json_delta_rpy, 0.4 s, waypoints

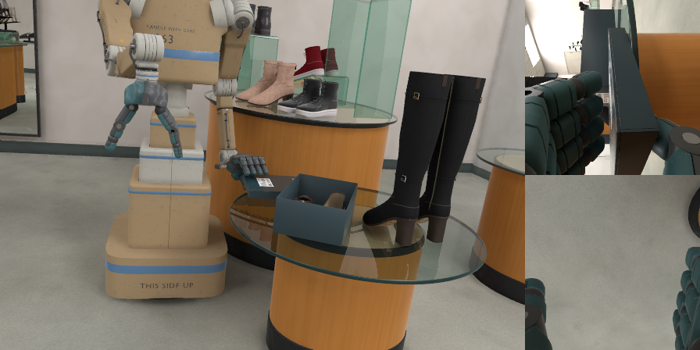R 641 -84 251, 0 0 -100, 0 100 0, 156, tips 0 -96 181, 43 93 184, 14 93 184, -14 93 184, -43 93 184. L 169 335 32, 95 29 -5, -5 -2 -100, 21, tips 0 25 180, 43 -22 183, 14 -22 183, -14 -22 183, -43 -22 183. Camera 1951 -28 548, -94 21 -27, 19 98 9

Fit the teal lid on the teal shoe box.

{"right": {"position": {"x": 0.0, "y": 0.0, "z": 0.1}}, "left": {"position": {"x": 3.6, "y": 1.1, "z": 1.6}, "rotation": {"roll": 0.0, "pitch": 0.1, "yaw": -0.2}, "grip": 0.08, "thumb": {"thumb_x": 0.0, "thumb_y": -5.2, "thumb_z": -0.2}, "index": {"index_x": 0.0, "index_y": 4.2, "index_z": -0.5}, "middle": {"middle_x": 0.0, "middle_y": 4.2, "middle_z": -0.5}, "ring": {"ring_x": 0.0, "ring_y": 4.2, "ring_z": -0.5}, "little": {"little_x": 0.0, "little_y": 4.2, "little_z": -0.5}}}
